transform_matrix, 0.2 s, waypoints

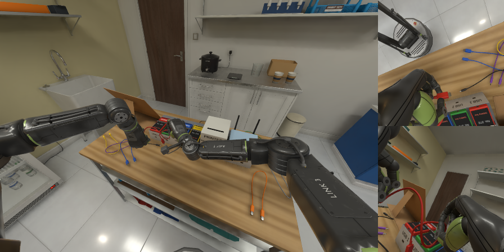R 604 147 201, 58 50 -64, 64 20 74, 0, tips 19 40 105, 20 49 106, 7 45 62, -10 43 56, -22 42 51. L 529 252 209, 79 -8 -60, 61 3 80, 0, tips 16 -36 105, 19 -56 108, 6 -45 62, -10 -43 56, -22 -41 51. Base. Head 4 39. Camera 110 7 628, 77 5 -63, 7 -100 0
right matrix: -0.500 0.644 0.579 0.604 0.841 0.202 0.502 0.147 0.206 0.738 -0.642 0.201; gripper: 0.000; thumb: 0.019 0.040 0.105; index: 0.020 0.049 0.106; middle: 0.007 0.045 0.062; ring: -0.010 0.043 0.056; little: -0.022 0.042 0.051
left matrix: 0.049 0.605 0.795 0.529 0.996 0.029 -0.083 0.252 -0.073 0.796 -0.601 0.209; gripper: 0.000; thumb: 0.016 -0.036 0.105; index: 0.019 -0.056 0.108; middle: 0.006 -0.045 0.062; ring: -0.010 -0.043 0.056; little: -0.022 -0.041 0.051
base: 0.000 0.000 0.000
head: 0.067 0.680

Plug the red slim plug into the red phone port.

right matrix: -0.554 0.631 0.543 0.604 0.815 0.276 0.510 0.165 0.171 0.725 -0.667 0.155; thumb: 0.021 0.059 0.092; index: 0.024 0.031 0.093; little: -0.021 0.041 0.051
left matrix: 0.013 0.760 0.650 0.531 0.996 0.051 -0.080 0.249 -0.094 0.648 -0.756 0.211; thumb: 0.020 -0.054 0.094; index: 0.023 -0.036 0.094; little: -0.021 -0.041 0.052
